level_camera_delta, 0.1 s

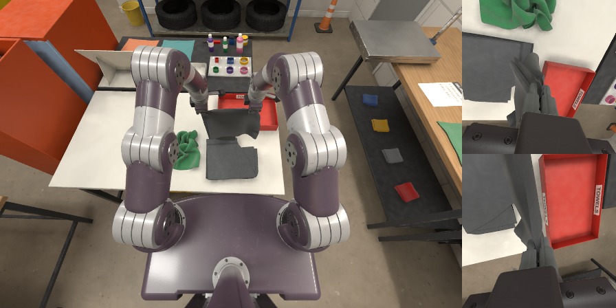R 97 684 580, -4 97 25, -5 -25 97, 8. L -124 682 567, -1 97 25, -5 -25 97, 7. Base. Head 0 63. Camera 1018, 0 89 45, 100 0 0

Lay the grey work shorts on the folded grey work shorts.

R499510523507500501498 L499509522507500501497 B500500500
